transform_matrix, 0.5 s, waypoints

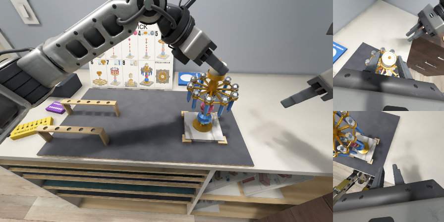R 407 -295 191, 36 22 -90, 52 -85 0, 24. L 458 -103 257, 20 -76 -62, -97 -26 0, 47. Base. Head 3 44. Camera 122 5 411, 72 4 -69, 6 -100 0
right matrix: 0.772 0.521 0.365 0.407 0.470 -0.854 0.223 -0.295 0.428 -0.001 -0.904 0.191; gripper: 0.024
left matrix: 0.161 -0.966 0.200 0.458 -0.596 -0.257 -0.761 -0.103 0.787 0.004 -0.617 0.257; gripper: 0.047
base: 0.000 0.000 0.000
head: 0.058 0.766

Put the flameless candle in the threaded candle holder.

right matrix: 0.772 0.521 0.365 0.407 0.471 -0.854 0.223 -0.295 0.428 0.000 -0.904 0.191
left matrix: 0.159 -0.966 0.202 0.426 -0.594 -0.258 -0.762 -0.063 0.788 0.001 -0.615 0.312
head: 0.057 0.766
